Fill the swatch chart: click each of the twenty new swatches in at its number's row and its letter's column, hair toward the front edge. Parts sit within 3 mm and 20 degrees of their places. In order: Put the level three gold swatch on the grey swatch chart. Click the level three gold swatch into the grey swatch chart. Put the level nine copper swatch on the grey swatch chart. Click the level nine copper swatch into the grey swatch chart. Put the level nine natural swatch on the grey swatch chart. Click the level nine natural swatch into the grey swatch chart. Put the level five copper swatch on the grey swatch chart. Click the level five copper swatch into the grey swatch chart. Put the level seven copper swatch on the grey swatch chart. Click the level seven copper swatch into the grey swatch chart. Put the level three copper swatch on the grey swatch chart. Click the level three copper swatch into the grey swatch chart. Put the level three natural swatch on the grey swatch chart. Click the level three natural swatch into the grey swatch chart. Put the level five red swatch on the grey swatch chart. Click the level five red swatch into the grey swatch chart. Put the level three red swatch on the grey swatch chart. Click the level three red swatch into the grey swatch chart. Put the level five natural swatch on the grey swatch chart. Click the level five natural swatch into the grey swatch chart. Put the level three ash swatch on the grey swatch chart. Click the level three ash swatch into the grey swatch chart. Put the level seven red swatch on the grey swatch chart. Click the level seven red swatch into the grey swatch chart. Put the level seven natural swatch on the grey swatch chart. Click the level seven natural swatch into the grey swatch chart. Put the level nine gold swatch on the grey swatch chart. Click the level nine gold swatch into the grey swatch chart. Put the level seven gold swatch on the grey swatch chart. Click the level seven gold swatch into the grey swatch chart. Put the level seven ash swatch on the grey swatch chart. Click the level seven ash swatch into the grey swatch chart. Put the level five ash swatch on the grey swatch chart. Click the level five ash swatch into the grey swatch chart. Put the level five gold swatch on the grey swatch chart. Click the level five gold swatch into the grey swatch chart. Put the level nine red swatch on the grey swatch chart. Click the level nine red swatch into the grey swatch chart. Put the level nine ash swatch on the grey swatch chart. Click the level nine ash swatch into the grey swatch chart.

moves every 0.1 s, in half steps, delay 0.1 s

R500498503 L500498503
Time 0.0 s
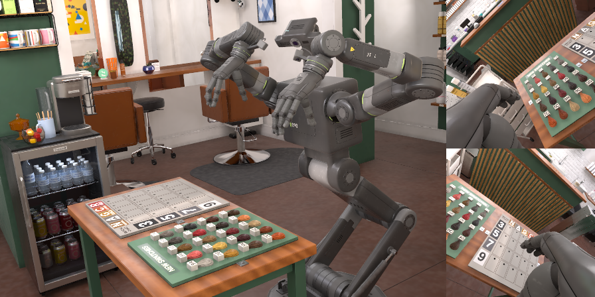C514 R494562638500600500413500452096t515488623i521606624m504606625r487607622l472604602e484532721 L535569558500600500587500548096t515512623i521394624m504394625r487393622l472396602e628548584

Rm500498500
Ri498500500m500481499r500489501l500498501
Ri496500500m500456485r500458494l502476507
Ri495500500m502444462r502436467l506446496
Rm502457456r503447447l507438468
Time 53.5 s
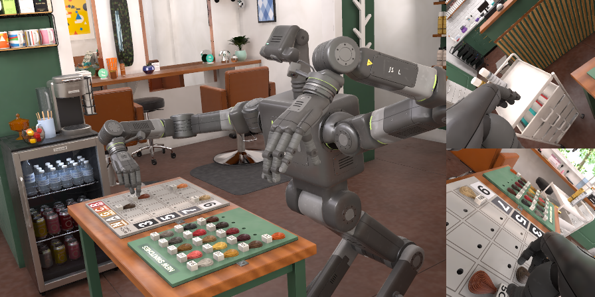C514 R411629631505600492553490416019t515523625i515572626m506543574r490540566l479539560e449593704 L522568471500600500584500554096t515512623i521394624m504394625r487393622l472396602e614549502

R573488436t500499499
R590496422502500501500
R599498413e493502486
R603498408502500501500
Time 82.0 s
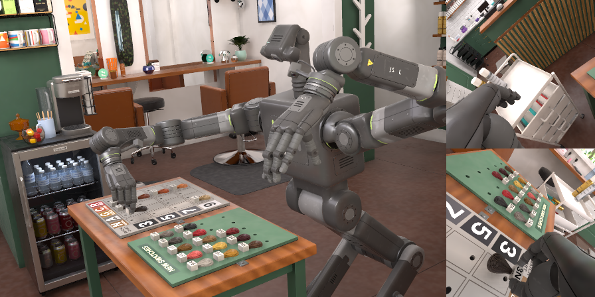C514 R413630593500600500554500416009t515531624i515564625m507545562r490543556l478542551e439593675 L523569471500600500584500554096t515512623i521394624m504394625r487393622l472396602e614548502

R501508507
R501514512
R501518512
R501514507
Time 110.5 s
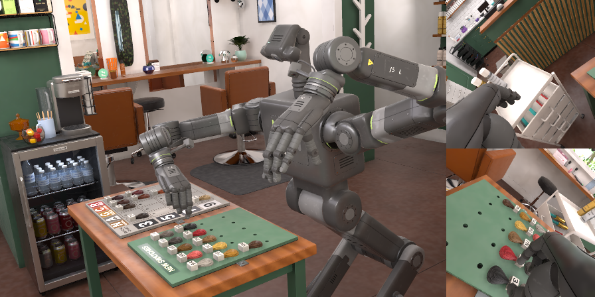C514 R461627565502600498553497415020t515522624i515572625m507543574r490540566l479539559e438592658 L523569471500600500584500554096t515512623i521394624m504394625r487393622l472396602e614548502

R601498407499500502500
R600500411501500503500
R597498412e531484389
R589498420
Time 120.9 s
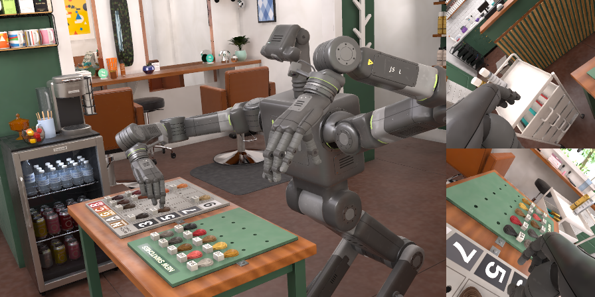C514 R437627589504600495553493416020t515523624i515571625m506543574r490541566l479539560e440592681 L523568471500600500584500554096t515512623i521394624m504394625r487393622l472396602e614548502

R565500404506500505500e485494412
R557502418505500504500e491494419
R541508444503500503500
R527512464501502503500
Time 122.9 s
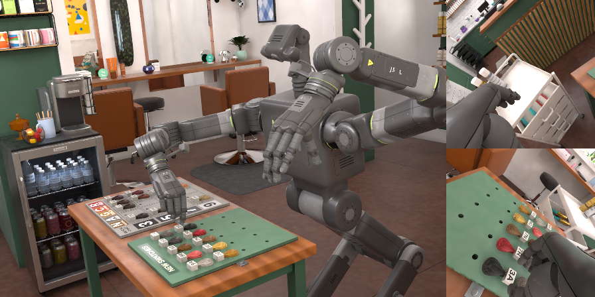C514 R452632567500600500553500415019t515523624i515571625m506544574r490541566l479539560e438593663 L523569471500600500584500554096t515512623i521394624m504394625r487393622l472396602e614548502

R501526503i500495500
R501516503t500504500i500495500
R501508503t500504500i500495500
Rt500504500i500495500
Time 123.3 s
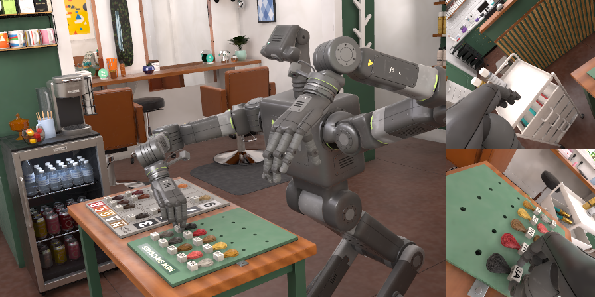C514 R452636567500600500553500415012t515528624i515565626m506544574r490541566l479539560e438595663 L523569471500600500584500554096t515512623i521394624m504394625r487393622l472396602e614548502

R501500503t500499500i500499500
R501498503t501505499i501493498m500500499l500500499
R501496503t501512497i502487496m500500497r500500497l501500497
R499490502t502518494i503483494
R499484502t502517495m500500497r500500497
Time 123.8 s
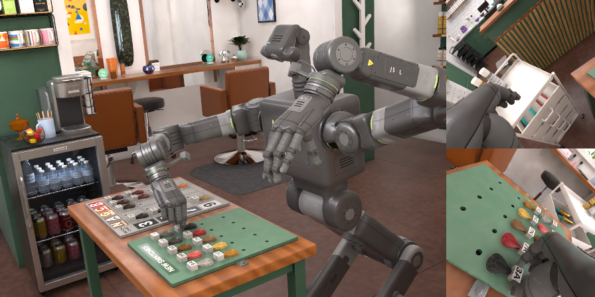C514 R452636567500600500553500415010t515529624i515563625m506544572r490541564l479539558e438595663 L523569471500600500584500554096t515512623i521394624m504394625r487393622l472396602e614548502

R499474502t502518495m500500497r500500497l501500497
R498466505i502484495m500500497
R481458518m500500497r500500497
R459458536m500500497r500501497l500500498e497476527
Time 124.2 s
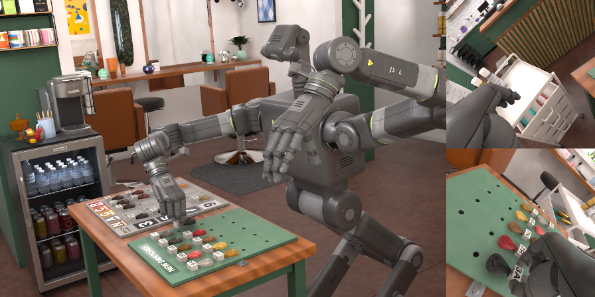C514 R451631568500600500553500415009t515530624i516563625m506544569r490540561l479539555e438593664 L523569471500600500584500554096t515512623i521394624m504394625r487393622l472396602e614548502

R431470561e499480546
R410484578i502483494m500500497r500501497l500501498
R398494585
R398498585t502516495m500500497r500501498
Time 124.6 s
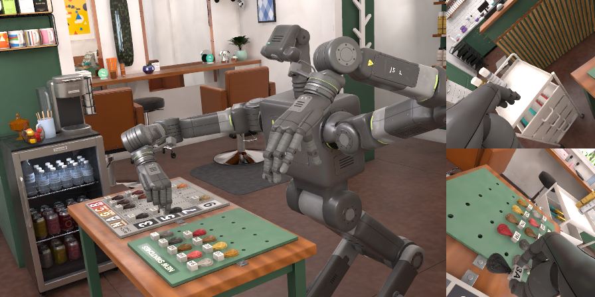C514 R436626580500600500553500415009t515530624i515563625m507544566r490541558l479540553e438590674 L523569471500600500584500554096t515512623i521394624m504394625r487393622l472396602e614548502

R398498585
R400500584m500501498r500501499l500501499e505490528
R410504578
R424506566
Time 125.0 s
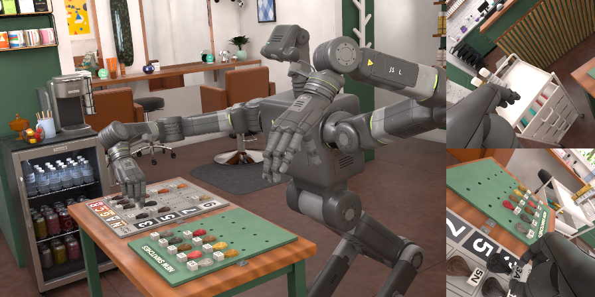C514 R416626596501600500553499415009t515530624i515563625m507544563r490542557l479541552e439589680 L523569471500600500584500554096t515512623i521394624m504394625r487393622l472396602e614548502

R445516548
R467520529
R486516511
hold
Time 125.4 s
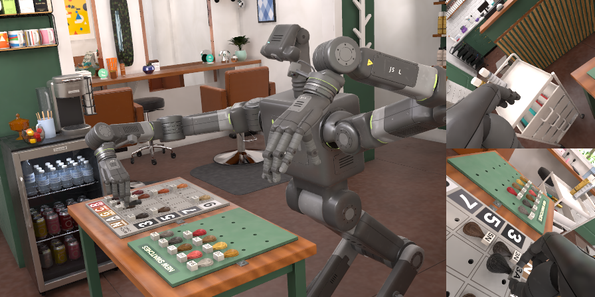C514 R406630605501600500553499415009t515530624i515563625m507545563r490542556l478541551e440591680 L523569471500600500584500554096t515512623i521394624m504394625r487393622l472396602e614548502

R502498501
hold
hold
hold
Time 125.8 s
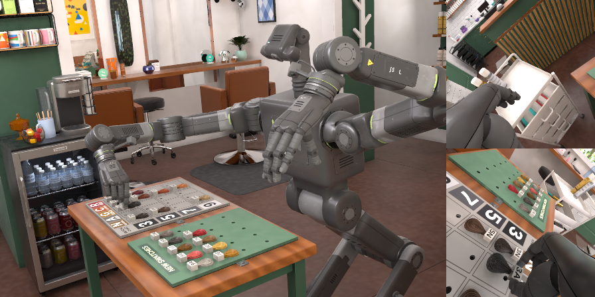C514 R406630605500600500553500415009t515530624i515563625m507545563r490542556l478541551e440591680 L523569471500600500584500554096t515512623i521394624m504394625r487393622l472396602e614548502

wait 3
R503506503
R504512506
R503516508
R502516505
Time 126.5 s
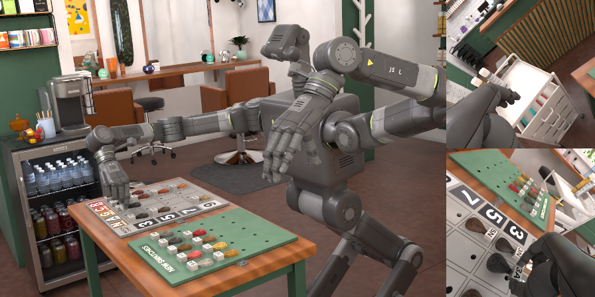C514 R406632605500600500553500415009t515530624i515563625m507545563r490542556l478541551e440592681 L523569471500600500584500554096t515512623i521394624m504394625r487393622l472396602e614548502

R501514503
R502512501
R502508501t501517495r499501499l500501500
R501508503
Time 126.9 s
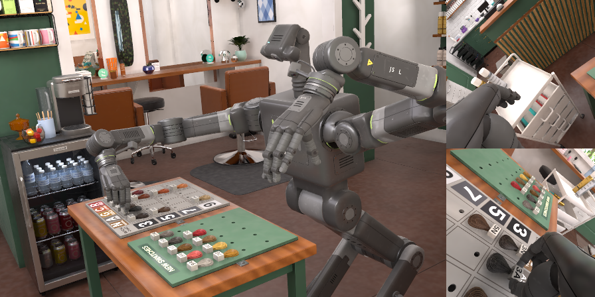C514 R406635605500600500553500415009t515530624i515563625m507545563r490542556l478541551e440593681 L523569471500600500584500554096t515512623i521394624m504394625r487393622l472396602e614548502

hold
hold
hold
R502500501t501513496i502487496
Rt500504499i501496499
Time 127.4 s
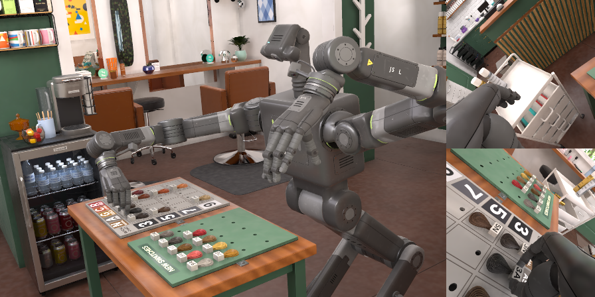C514 R406636606500600500553500415009t515530624i515563625m507545563r489543556l478542551e440593681 L523569471500600500584500554096t515512623i521394624m504394625r487393622l472396602e614548502

Rt500499500i500501500
Rt500499500
R501496503t500498500i500502500
R501494503t500498500i500502500
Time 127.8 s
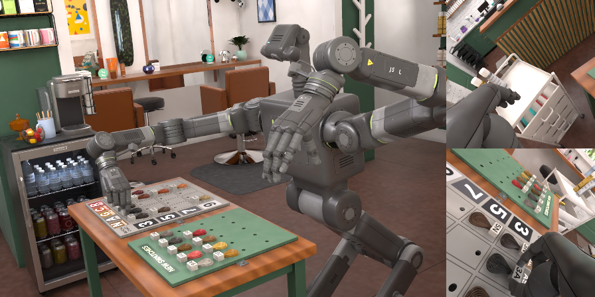C514 R406636606500600500553500415012t515527624i515565625m507545563r489543556l478542551e440593681 L523569471500600500584500554096t515512623i521394624m504394625r487393622l472396602e614548502

R500486500496500498500t500495500i500506500m500500502r500499501l500499501
R501478498493500497500m500499506r500499502l500500503
R507476490491500496500m500498507r500498506l500499504
R512478483490500493500m500499507r500499504l501497504
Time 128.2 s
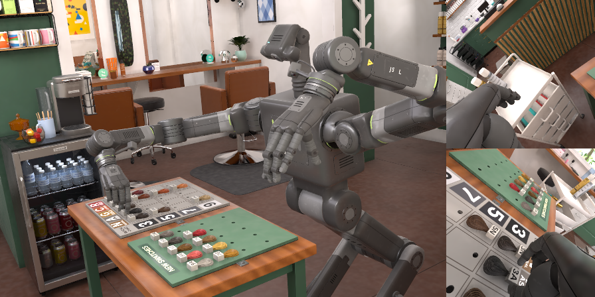C514 R406633604502600496553496415019t515523624i515571625m507544568r490542558l478541553e440593681 L523569471500600500584500554096t515512623i521394624m504394625r487393622l472396602e614548502

R513486477492498494500m500500506r501497504l501498505
R510496478494500495500r501498504l501500503e499500493
R509510484496500498500l500501503
R505520494r500500502l500500502
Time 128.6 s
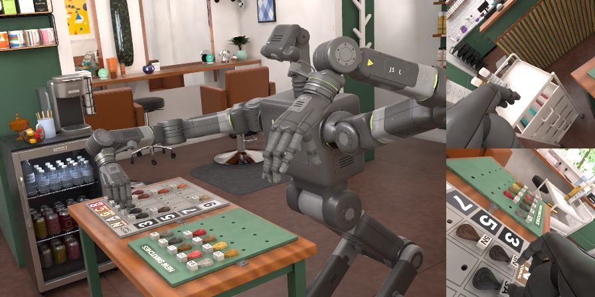C514 R408632600505600492553490416020t514523624i515571626m507544573r491539564l478540558e440593680 L523569471500600500584500554096t515512623i521394624m504394625r487393622l472396602e614549502

R503528499m500500501r499501502
R502540501l501499501
R502542501r500501501
Rt501500501
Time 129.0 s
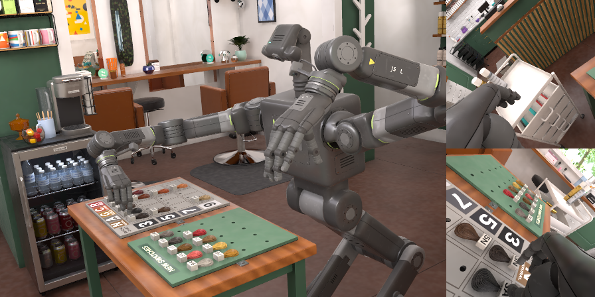C514 R409633600503600492553491416020t514522624i515571626m507543574r490540566l479539560e440594680 L524568471500600500584500554096t515512623i521394624m504394625r487393622l472396602e614548502

hold
hold
hold
R501510503
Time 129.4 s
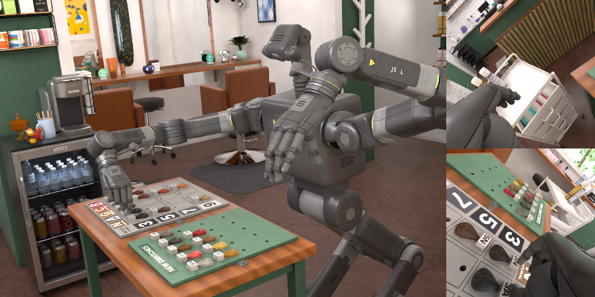C514 R408633600503600492553492416020t515522624i515571626m507543574r490540566l479539560e440594679 L523569471500600500584500554096t515512623i521394624m504394625r487393622l472396602e614548502

R502484501
R507470494
R517462488
R540474470500500500500
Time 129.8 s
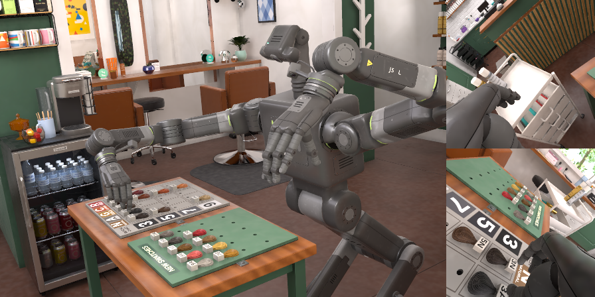C514 R410629598505600492553491416020t515522625i515571626m507543574r490540566l479539560e440593679 L522569471500600500584500554096t515512623i521394624m504394625r487393622l472396602e614549502

R562484451502500501500e497492492
R584494431503500503500e495494482
R596496418503500503500e494496469
R604498411504500502500e494498455
